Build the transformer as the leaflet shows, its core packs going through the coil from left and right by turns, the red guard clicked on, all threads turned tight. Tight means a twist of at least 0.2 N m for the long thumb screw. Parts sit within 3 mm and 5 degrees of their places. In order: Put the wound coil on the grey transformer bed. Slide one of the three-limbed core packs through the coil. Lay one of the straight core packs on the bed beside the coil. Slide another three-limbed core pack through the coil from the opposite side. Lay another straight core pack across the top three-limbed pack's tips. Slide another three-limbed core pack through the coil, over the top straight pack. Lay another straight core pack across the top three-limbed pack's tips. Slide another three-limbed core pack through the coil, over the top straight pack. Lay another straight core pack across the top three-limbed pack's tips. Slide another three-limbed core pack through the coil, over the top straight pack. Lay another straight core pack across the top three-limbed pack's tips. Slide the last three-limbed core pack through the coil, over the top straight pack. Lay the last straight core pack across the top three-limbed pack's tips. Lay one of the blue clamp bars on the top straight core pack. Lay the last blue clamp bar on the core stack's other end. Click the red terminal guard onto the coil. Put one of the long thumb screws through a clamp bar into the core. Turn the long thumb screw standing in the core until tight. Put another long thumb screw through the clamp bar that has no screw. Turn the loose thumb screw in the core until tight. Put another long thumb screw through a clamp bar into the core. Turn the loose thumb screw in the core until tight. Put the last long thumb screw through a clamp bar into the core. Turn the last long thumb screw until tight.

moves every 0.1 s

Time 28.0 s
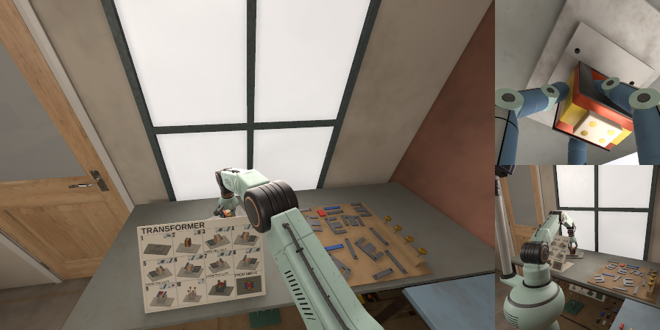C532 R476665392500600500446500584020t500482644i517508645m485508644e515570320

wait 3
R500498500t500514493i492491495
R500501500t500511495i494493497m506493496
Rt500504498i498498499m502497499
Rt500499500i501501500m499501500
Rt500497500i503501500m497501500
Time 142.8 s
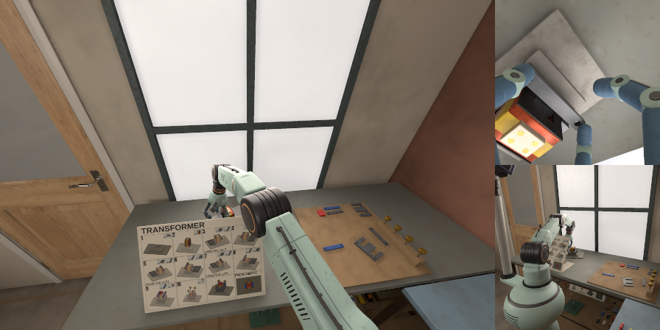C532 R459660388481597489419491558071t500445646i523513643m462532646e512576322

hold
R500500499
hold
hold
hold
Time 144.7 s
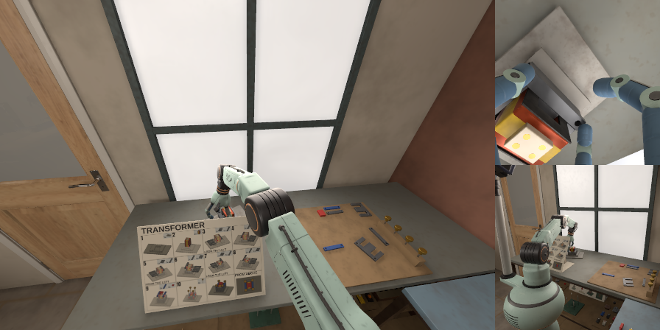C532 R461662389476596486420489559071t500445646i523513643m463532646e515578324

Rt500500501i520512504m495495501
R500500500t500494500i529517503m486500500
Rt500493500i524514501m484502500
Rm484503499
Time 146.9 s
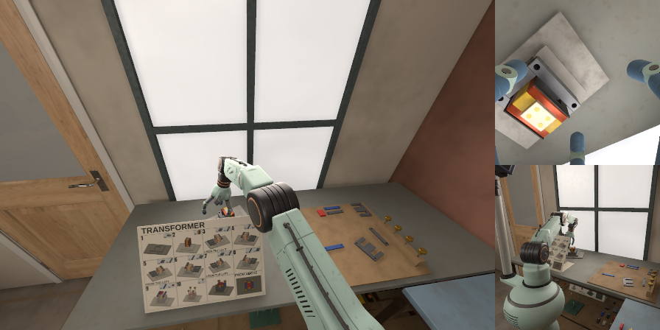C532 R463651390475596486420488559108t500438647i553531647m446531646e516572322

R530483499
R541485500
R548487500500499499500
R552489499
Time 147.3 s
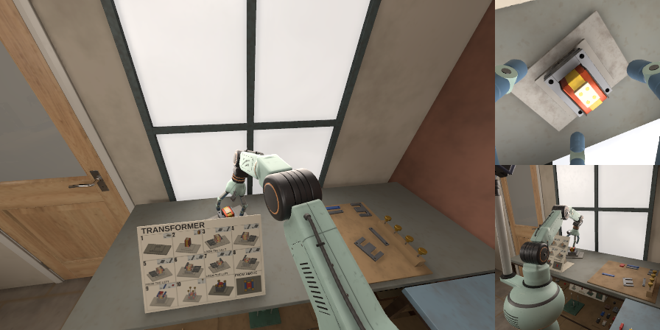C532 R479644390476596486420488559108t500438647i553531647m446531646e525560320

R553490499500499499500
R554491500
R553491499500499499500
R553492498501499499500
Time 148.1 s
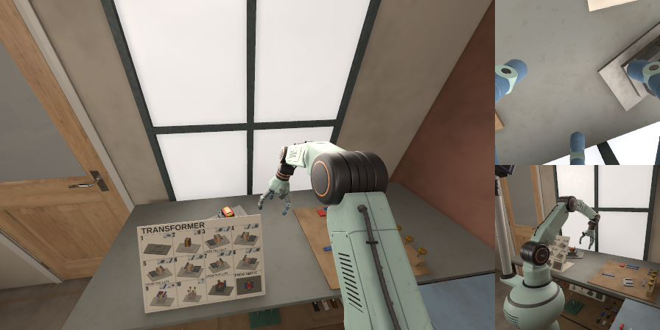C532 R530639387477596487419488557108t500438647i553531647m446531646e548545315

R552508485500499498500
R551509484
R550510484501499499500
R550510483
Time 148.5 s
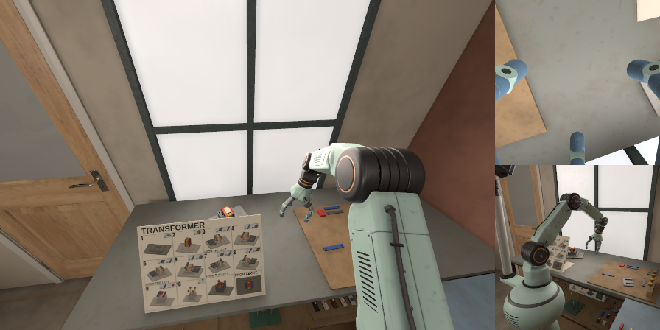C532 R554643381478597488418488555108t500438647i553531647m446531646e558541312

R550510483500499499500
R550511483500499499500
R550511483500499498500
R550511483500499498500
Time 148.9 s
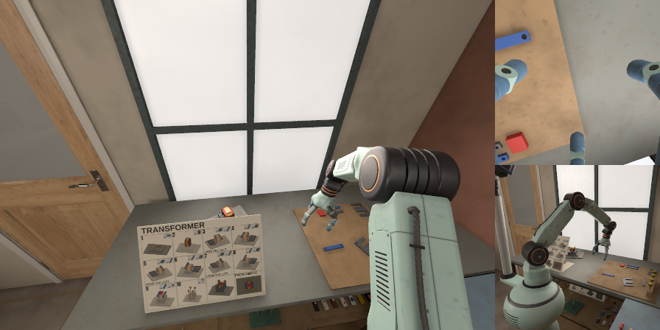C532 R574648374479597488417489554108t500438647i553531647m446531646e569540310

R550511483501499499500
R551511483
R551511483500499499500
R551511483
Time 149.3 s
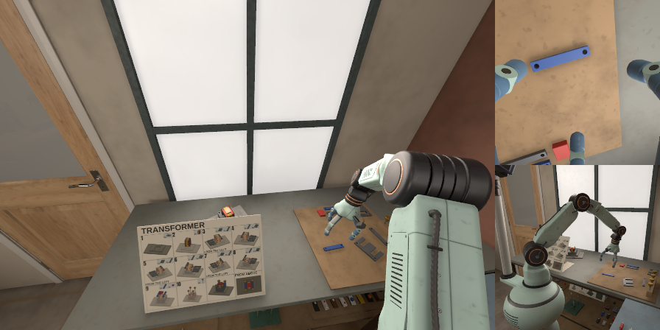C532 R599653366480597489416489553108t500438647i553531647m446531646e580542308

R549510484500499499500
R548510484501499499500
R545510485
R539509486
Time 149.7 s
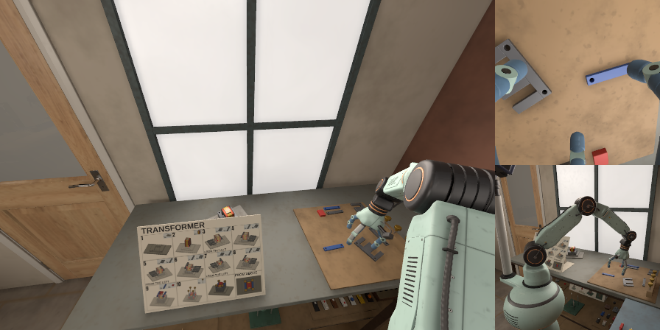C532 R618657361481598490415489552108t500438647i553531647m446531646e591547307

R533507489
R525505492
R517504495500500499500
R509502497
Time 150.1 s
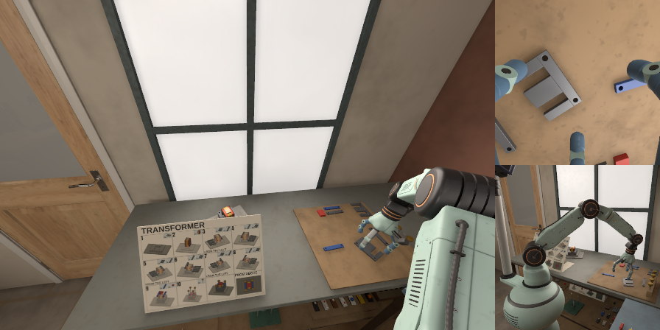C532 R630660357481598490415489552108t500438647i553531647m446531646e597550306

R503500499
hold
hold
R500506501
R500513501500499499500
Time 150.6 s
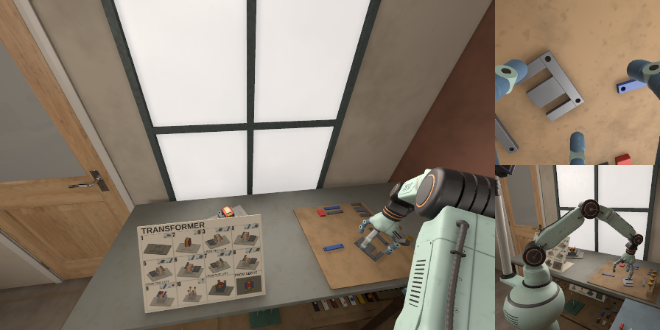C532 R630660357482598490415489552108t500438647i553531647m446531646e598551306

R500518501
R500520501500499500500
R500518501
R500515500
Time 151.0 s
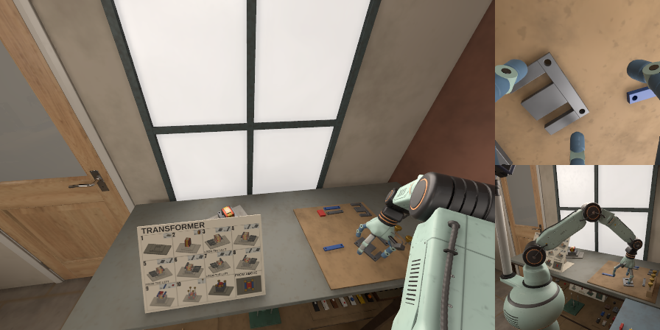C532 R630669357482598489414490551108t500438647i553531647m446531646e599555308

R500510500
R500508500t500506500i495497500m506497500
R500505500t500512500i490494500m511494500
R500502500i490494500m511494500
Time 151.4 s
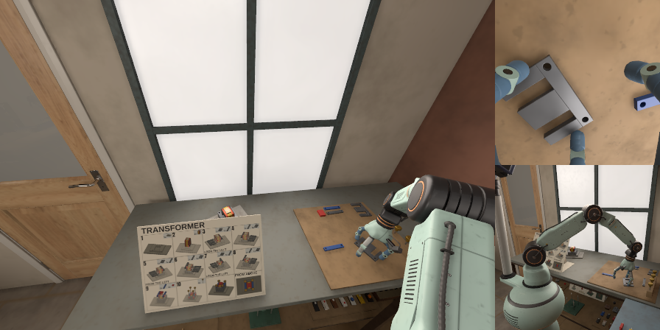C532 R630672357482598489414490551100t500440647i549528647m450530646e600557309

Rt500510500i490494500m499500500
Rt500495500i490494500
Rt500497500i499500500m502498501
Rt500505500i493496499m512492500
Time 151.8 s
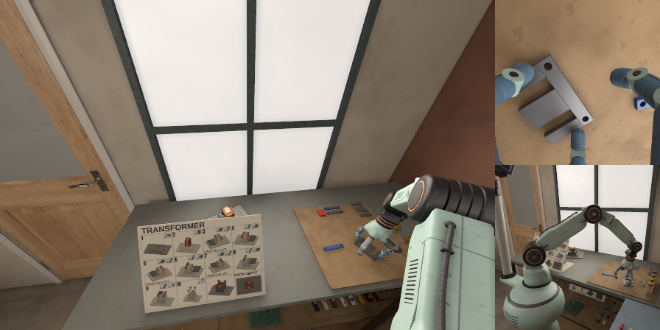C532 R630672357483598490414490551089t500444647i539522647m451529646e600557309

Rt500513500i486492497m522487498
Rt500518499i480489495m525485496
hold
Ri493496498
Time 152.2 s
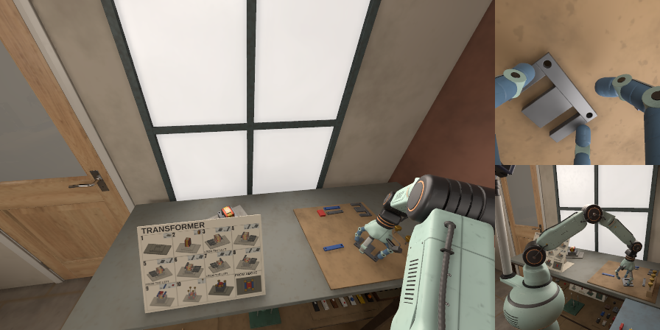C532 R630672357483598489414491551071t500445647i522513643m461532647e600557309

hold
hold
R499495500
R498487500
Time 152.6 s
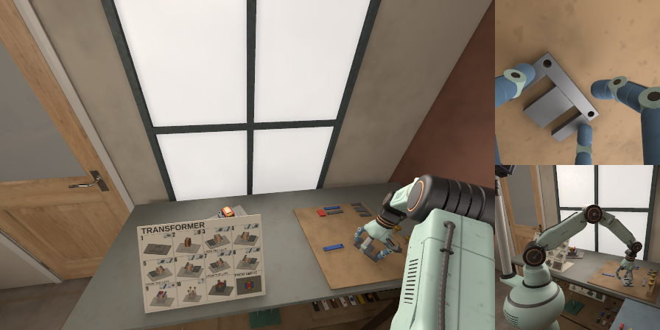C532 R630672357483598489414491551069t500445647i520512642m463533647e599557309

R493478501
R487472503
R475471507
R464473510
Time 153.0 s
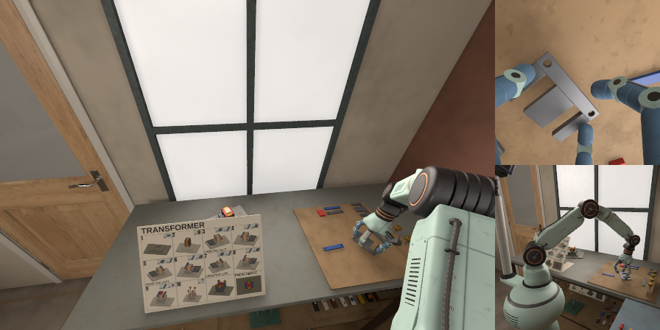C532 R624661359482598490414490551069t500445647i520512642m463533647e594549307

R456476512
R452479513
R450480514
R450481514500501500500
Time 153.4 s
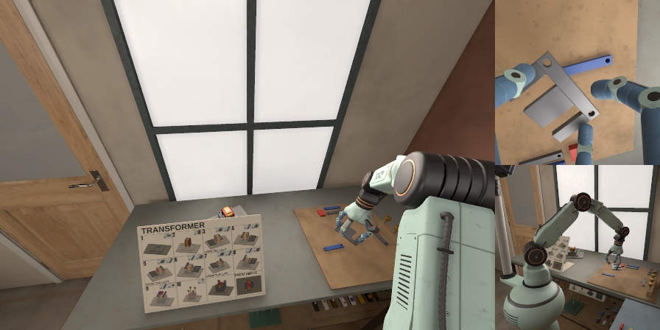C532 R603652364483598490414490551069t500445647i520512642m463533647e582541306

R449480514
R448480514
R449481514
R450481514
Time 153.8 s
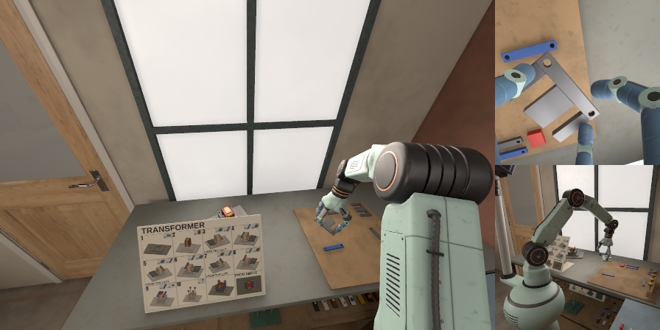C532 R580643370483598490415491551069t500445647i520512642m463533647e570536305

R450481514
R449480514500501500500
R450481513
R450481514
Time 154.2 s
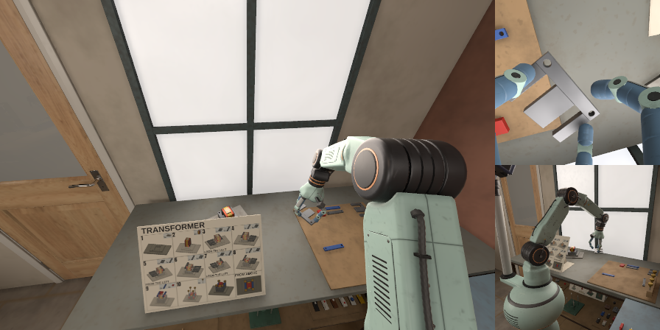C532 R557635375483598489415491552069t500445647i520512642m463533647e559534305

R450481514
R449482514
R448485513
R448489511500501501500
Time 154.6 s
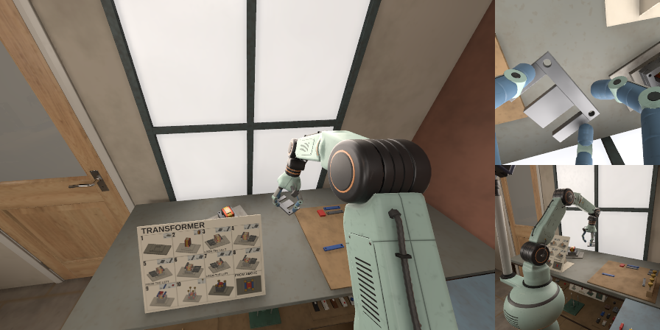C532 R534627381483598489415491552069t500445647i520512642m464533647e550535306

R446496509
R445502506
R446510503
R447515501501501500500
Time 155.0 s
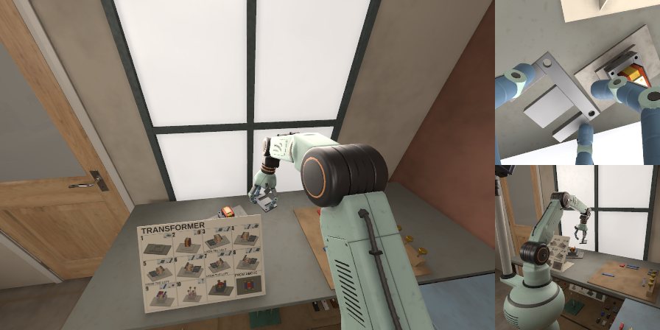C532 R510628383482598489416491553069t500445647i520512642m463533647e539540309

R447518499
R449518499
R449519500
R448520499
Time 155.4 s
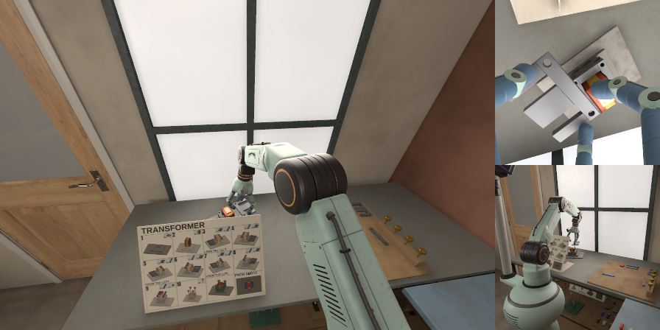C532 R486637383483598490416491554069t500445647i520512642m464533647e528547313

R448519499500501500500
R449519499
R451520500
R455521501
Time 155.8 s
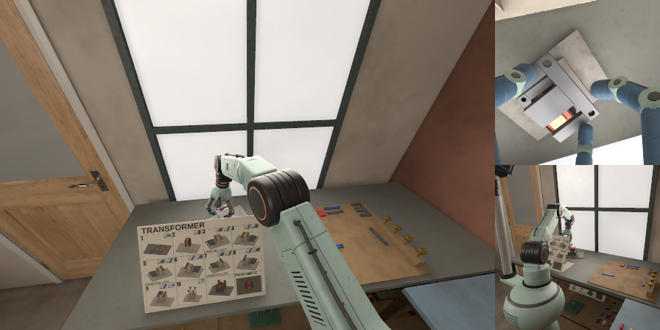C532 R464646382483598489416491554069t500445647i520512642m464533647e515560316

R466523503
R478523504
R492521505
R502516506
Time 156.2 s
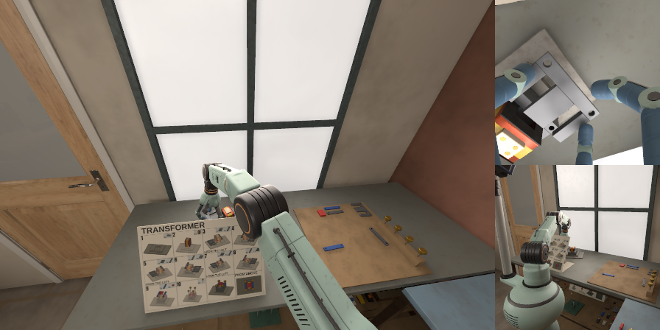C532 R453655383483598489416491554069t500445647i520512642m464533647e509572318

R504508504
R502502501
hold
hold
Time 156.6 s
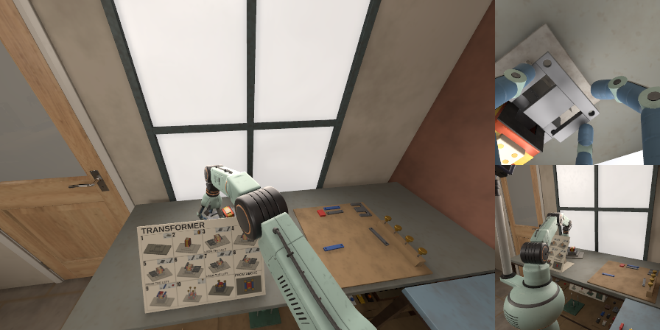C532 R454659384482598489417491554069t500445647i520512642m464533647e509574319

R501499501
R502500502499501500500
R503501503499502501500
R504501503499503502500
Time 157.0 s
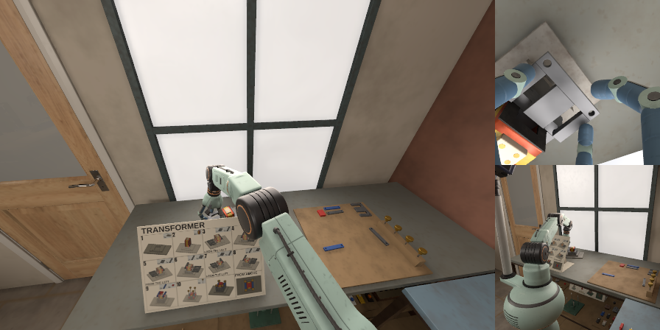C532 R455659385481597489418490556069t500445647i520512642m464533647e510575320

R505501503498502501500
R504500503
R504500502
R505499502
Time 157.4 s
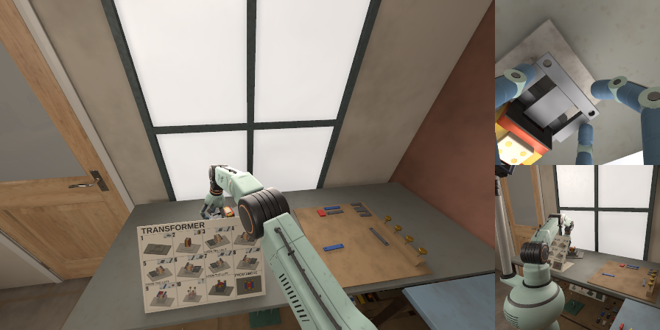C532 R456660386480597487418491557069t500445647i520512642m464533647e511576321

R505499502
R505499503
R504499503500501500500
R504499502
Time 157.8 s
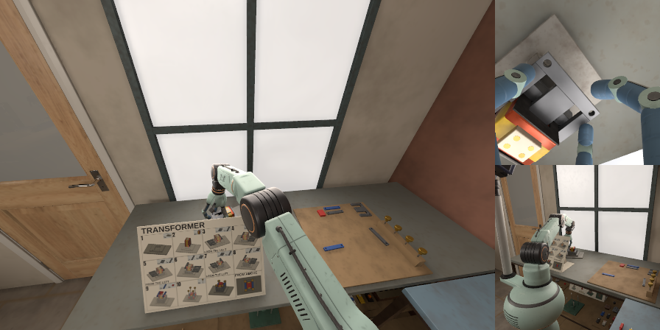C532 R458659387480597487419491558069t500445647i520512642m464533647e512576322

R505499502
R505499503
R505499503
R504499502
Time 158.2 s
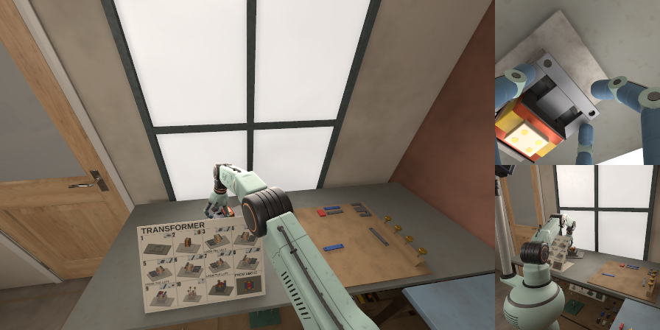C532 R460659389480597487419491558069t500446647i520512642m464533647e513576322

R504499502
R505499503
R505500503
R505500502
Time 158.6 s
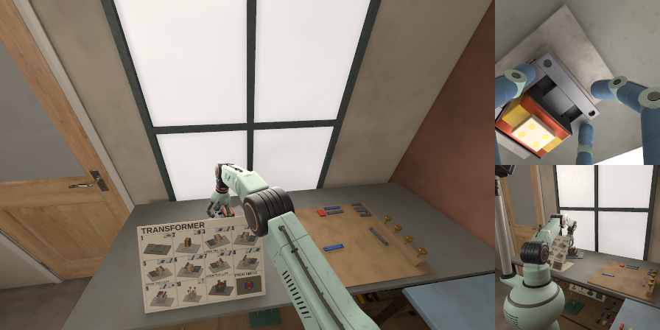C532 R462660390480597487419491558069t500446647i520512642m464533647e514577323

R505499502
R504499502
R504499502
R505499503
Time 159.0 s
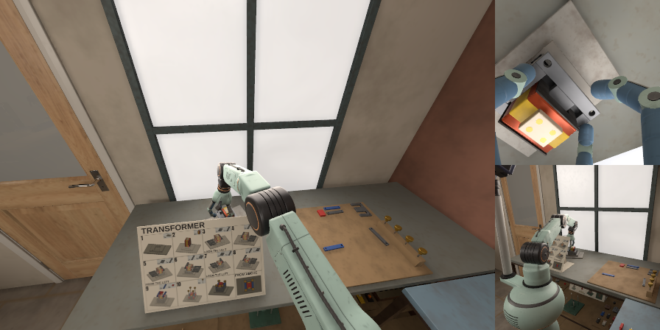C532 R464659391480597487419491558069t500446647i520512642m464533647e515577323

R505499503
R504499502
R504499502
R503499502
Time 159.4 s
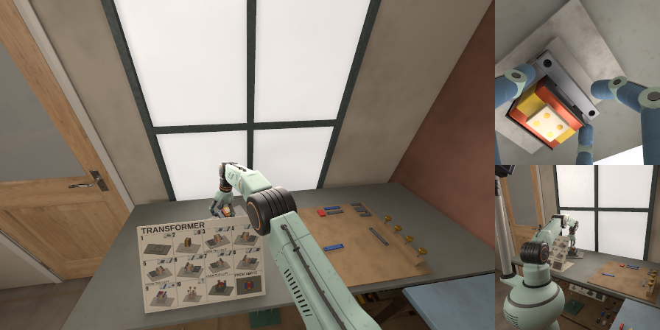C532 R466660392480597487419491558069t500446647i520512642m464533647e516577324

hold
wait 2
R500500500
R500501500499499501500i501500501m516482496
R501501500t500510499i508505503m509485498
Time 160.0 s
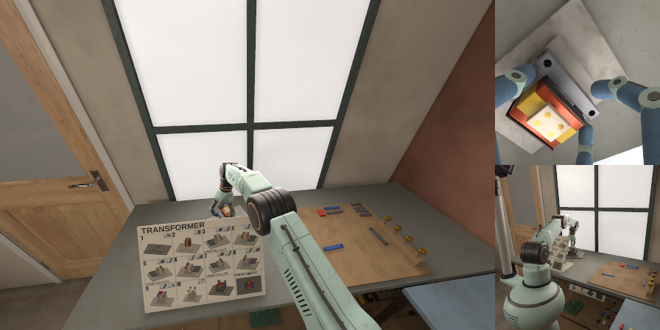C532 R466660392480597487419491558069t500446647i520512642m464533647e516579324

R501500500500500500500t500501500i522513505m496493500
Rt500493500i530518503m485499500
R500500500t500492500i525514501m482500500
Rm483502500
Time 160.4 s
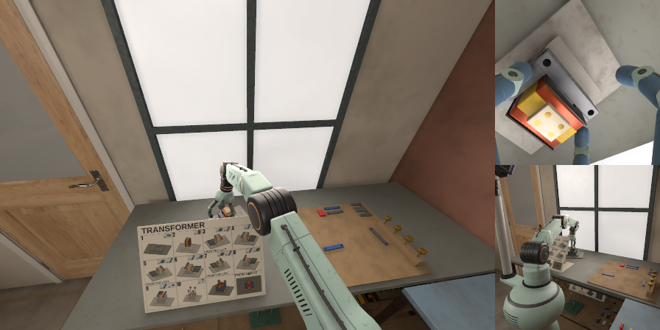C532 R466660392479597487419490557098t500440647i547528647m454532647e516578325

Rm487501499
Rt500500499m495499500
Rt500501500m501498500
hold
Rm503499500
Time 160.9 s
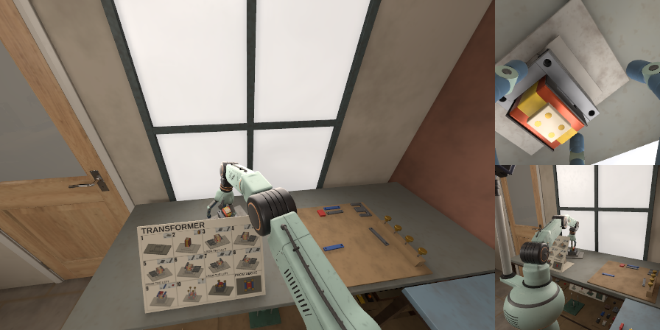C532 R466660392479597487419491557108t500438647i553530646m445531646e516579325

R500498500
R500496500
R500493500
R500490500
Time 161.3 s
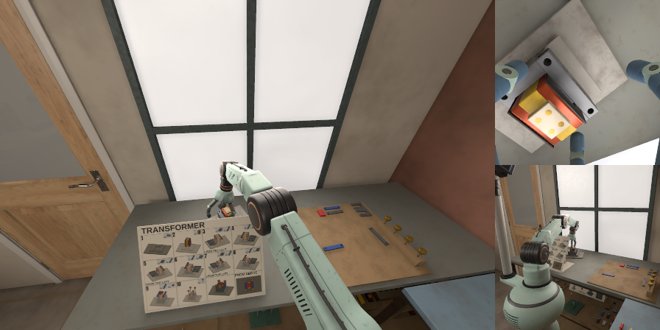C532 R466658392479597487419490557107t500438647i553530646m446531646e516578324

R500487500
R500487500
R500492500
hold
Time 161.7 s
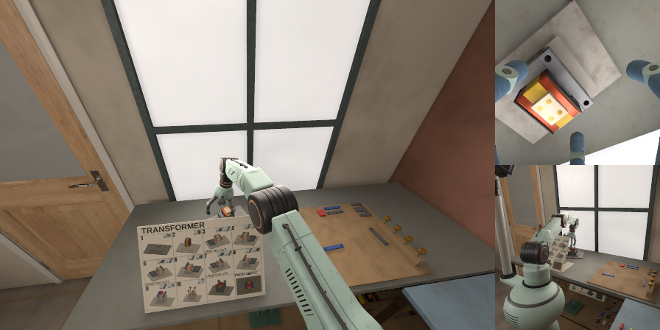C532 R466654392479597487419490557107t500438647i553530646m446531646e516576324

hold
hold
R503491500
R509483499
